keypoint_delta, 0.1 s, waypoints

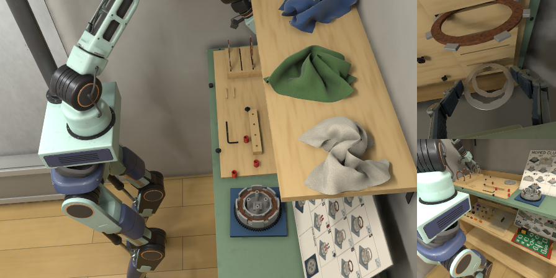R 152 1148 1352, 58 81 1, -8 5 100, 105. Base. Camera 2109, -7 77 63, 100 9 0

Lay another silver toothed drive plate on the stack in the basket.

R472497425553432495511511459
